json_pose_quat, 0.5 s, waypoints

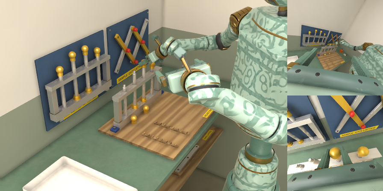R 388 -580 289, 56 -57 -61, -72 -69 -2, 32. L 481 206 620, -4 -98 -19, -98 0 20, 110. Base. Camera 806 1083 1057, -21 -84 -49, -97 25 0
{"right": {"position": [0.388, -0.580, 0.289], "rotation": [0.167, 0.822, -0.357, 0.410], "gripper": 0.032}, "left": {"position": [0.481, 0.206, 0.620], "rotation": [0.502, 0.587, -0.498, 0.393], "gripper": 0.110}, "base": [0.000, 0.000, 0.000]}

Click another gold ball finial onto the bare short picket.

{"right": {"position": [0.388, -0.581, 0.290], "rotation": [0.166, 0.827, -0.360, 0.398], "gripper": 0.052}, "left": {"position": [0.483, 0.203, 0.620], "rotation": [0.502, 0.588, -0.498, 0.392]}}
